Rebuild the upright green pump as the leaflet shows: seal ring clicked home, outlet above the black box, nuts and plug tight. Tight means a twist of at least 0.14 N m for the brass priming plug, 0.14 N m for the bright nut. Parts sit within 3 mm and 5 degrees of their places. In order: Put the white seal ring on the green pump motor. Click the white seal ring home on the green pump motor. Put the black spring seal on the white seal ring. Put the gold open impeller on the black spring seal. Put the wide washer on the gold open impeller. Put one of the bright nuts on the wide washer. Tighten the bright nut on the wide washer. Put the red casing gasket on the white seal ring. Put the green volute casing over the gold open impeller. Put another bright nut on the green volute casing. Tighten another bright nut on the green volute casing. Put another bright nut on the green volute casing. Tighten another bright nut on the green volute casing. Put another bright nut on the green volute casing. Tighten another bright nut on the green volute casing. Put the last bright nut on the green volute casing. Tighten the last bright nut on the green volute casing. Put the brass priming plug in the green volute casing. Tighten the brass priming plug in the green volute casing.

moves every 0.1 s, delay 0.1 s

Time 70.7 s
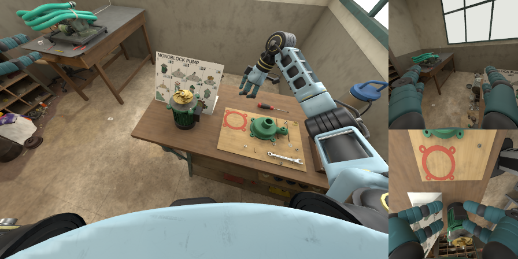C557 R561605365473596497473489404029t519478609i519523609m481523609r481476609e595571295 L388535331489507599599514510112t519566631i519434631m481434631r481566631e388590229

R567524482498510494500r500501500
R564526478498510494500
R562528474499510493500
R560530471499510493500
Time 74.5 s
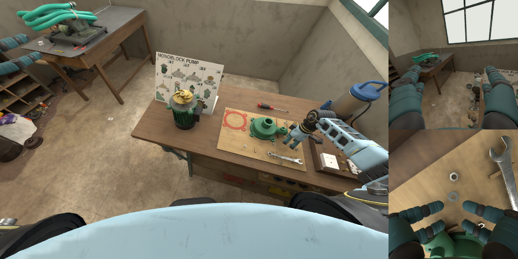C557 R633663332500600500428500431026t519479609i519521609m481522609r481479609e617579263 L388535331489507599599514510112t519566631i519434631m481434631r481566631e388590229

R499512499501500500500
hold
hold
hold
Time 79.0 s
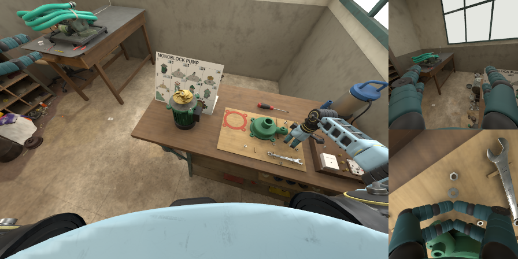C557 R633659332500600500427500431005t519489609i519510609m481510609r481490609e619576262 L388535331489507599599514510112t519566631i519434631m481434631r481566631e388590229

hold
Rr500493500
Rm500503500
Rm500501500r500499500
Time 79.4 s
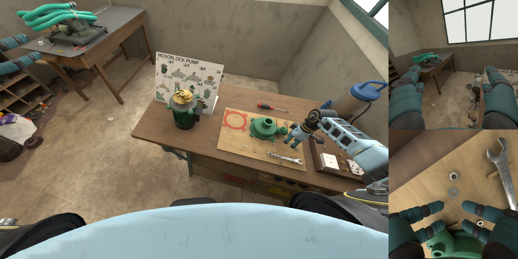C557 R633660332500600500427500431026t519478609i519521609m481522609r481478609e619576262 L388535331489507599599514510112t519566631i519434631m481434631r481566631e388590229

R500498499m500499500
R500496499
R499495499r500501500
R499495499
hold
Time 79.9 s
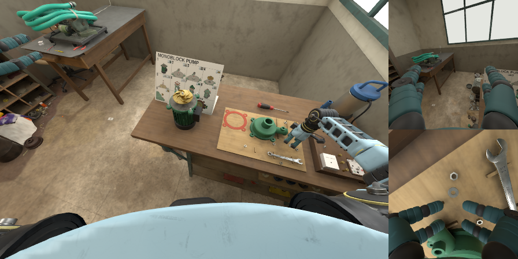C557 R633658332500600501427500431027t519478609i519521609m481521609r481478609e619575261 L388535331489507599599514510112t519566631i519434631m481434631r481566631e388590229

hold
hold
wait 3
R502508498499499500500
R503517496
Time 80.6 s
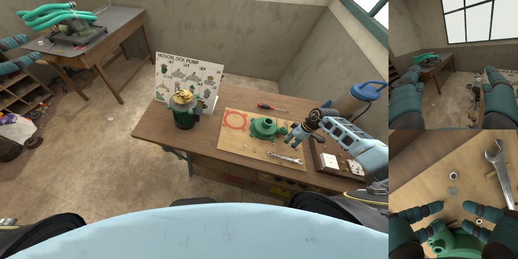C557 R633659332500600500428500431027t519478609i519521609m481521609r481479609e619575262 L388535331489507599599514510112t519566631i519434631m481434631r481566631e388590229

R503521496
R502520496
R501516497
R500512498
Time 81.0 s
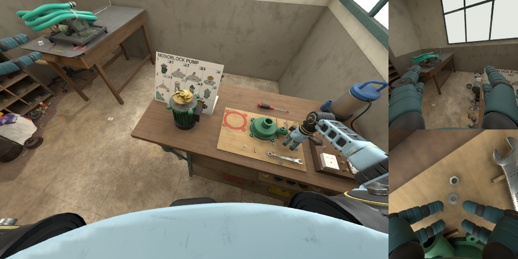C557 R634665331500600499428499431027t519478609i519521609m481521609r481479609e617579263 L388535331489507599599514510112t519566631i519434631m481434631r481566631e388590229

R500507499
hold
hold
Rt500505500i500495500m500495500r500505500
hold
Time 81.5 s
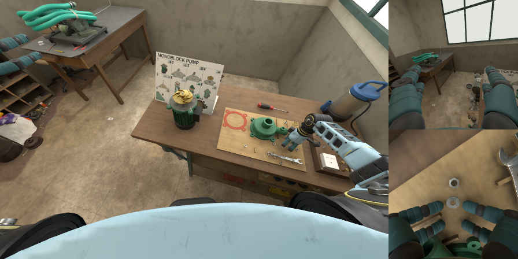C557 R634667331500600500428500431026t519478609i519521609m481521609r481479609e616580264 L388535331489507599599514510112t519566631i519434631m481434631r481566631e388590229

Rt500505500i500495500m500495500
Rt500505500i500495500m500495500r500505500
Rt500504500i500495500m500495500
Rt500505500i500495500m500495500r500504500
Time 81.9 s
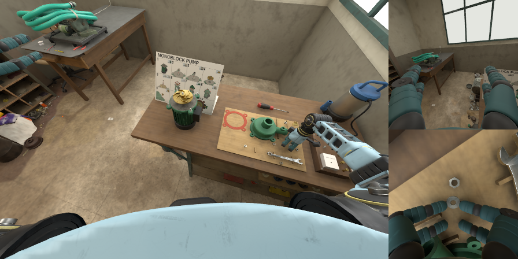C557 R634667331500600500428500431015t519484609i519516609m481516609r481484609e616580264 L388535331489507599599514510112t519566631i519434631m481434631r481566631e388590229

Rt500504501i500495501m500496501r500504501
Rt500499500i500500501m500496500r500504500
Ri500500499m500495500r500505500
Rm500495500r500505500
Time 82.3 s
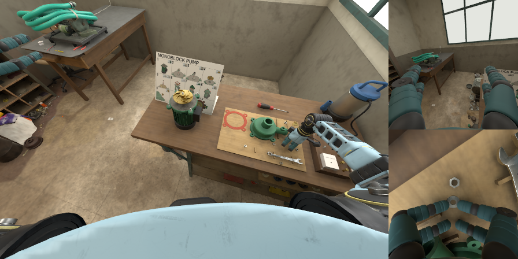C557 R635666331500600499428500431011t519486610i519514610m481510609r481489609e616580264 L388535332489507599599514510112t519566631i519434631m481434631r481566631e388590229

Rm500495500r500505500
Ri500499500m500500499r500500499
Rt500502499i500496499m500498498r500502498
Rt500503499i500495498m500497498r500503498
Rm500497498r500503498
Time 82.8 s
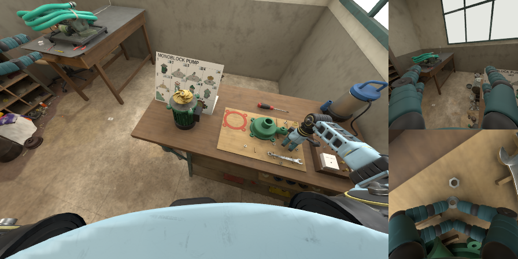C557 R634667331500600499428500431011t519486609i519513609m481506608r481493608e616580264 L388535331489507599599514510112t519566631i519434631m481434631r481566631e388590229

hold
hold
R500500499
R500499499
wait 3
R500498499
R500494499
R500491499
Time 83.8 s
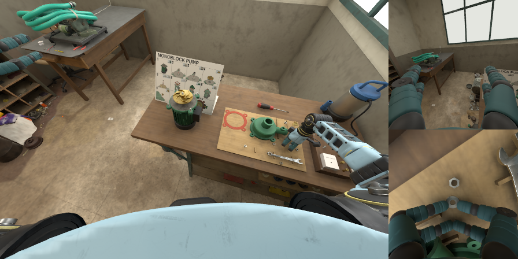C557 R634666331500600499428500431011t519486609i519513609m481506608r481493608e616579264 L388535331489507599599514510112t519566631i519434631m481434631r481566631e388590229

R500487499
R500485499
R499484499
R499485499
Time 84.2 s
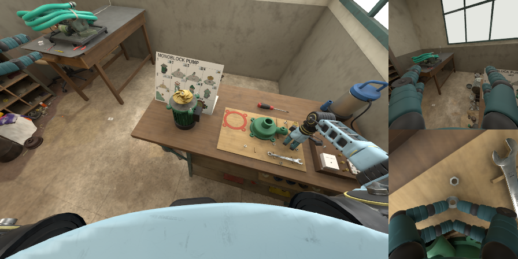C557 R634662331500600500428500431011t519486609i519513609m481506608r481493608e618577262 L388535331489507599599514510112t519566631i519434631m481434631r481566631e388590229

R500489499
hold
R500497499
hold
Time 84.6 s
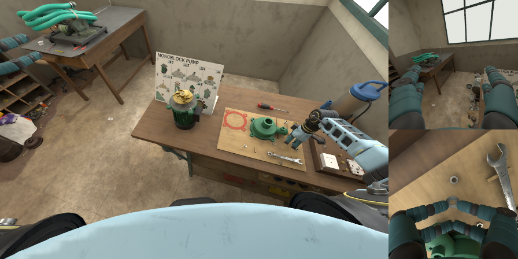C557 R634660331500600500428500431011t519486609i519513609m481506608r481493608e619576262 L388535331489507599599514510112t519566631i519434631m481434631r481566631e388590229

hold
R500483499
R500466499
R499448499
R498438500
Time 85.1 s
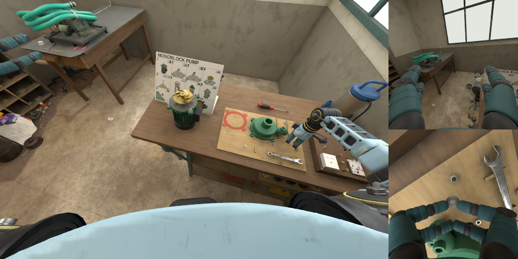C557 R634654331500600500428500431011t519486609i519513609m481506608r481493608e621571260 L388535331489507599599514510112t519566631i519434631m481434631r481566631e388590229

R495433501500499500500
R491431504500498500500
R485432508500496500500
R479434511499494501500
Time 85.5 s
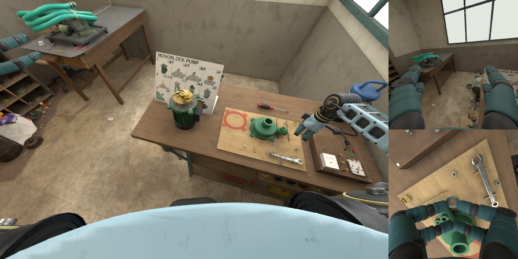C557 R633633332501600500429501430011t519486609i519513609m481506608r481493608e625560257 L388535331489507599599514510112t519566631i519434631m481434631r481566631e388590229

R472438515499492501500
R467441519499490501500
R462447522500489500500
R459452524500488500500
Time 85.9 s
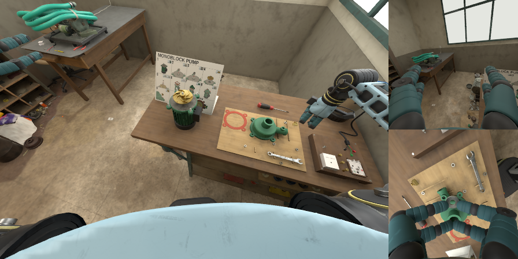C557 R626616336500600500434500425011t519486609i519513609m481506608r481493608e625560260 L388535332489507599599514510112t519566631i519434631m481434631r481566631e388590229

R461459523500489500500t500502499m500497498r500503498
R465465521500490500500
R472472516500492500500t500504501i500497502m500498501r500503501
R479479512500494500500e490498520
